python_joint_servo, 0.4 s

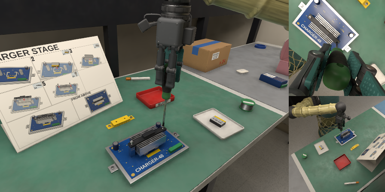R joints 122 31 86 89 -62 -103 -160, 723 -70 241, 0 1 -100, 65 -76 -1, 31. Torso joints 470. Base. Camera 341 162 440, 79 -34 -51, -38 -92 3
arm.servo_j([2.135, 0.541, 1.506, 1.551, -1.082, -1.790, -2.793])
arm.gripper.move(0.031)
torso.move(0.470)
base.move(0.000, 0.000, 0.000)

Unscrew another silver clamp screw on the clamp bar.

arm.servo_j([2.191, 0.461, 1.339, 1.311, -1.004, -1.818, -2.485])
arm.gripper.move(0.000)
torso.move(0.469)
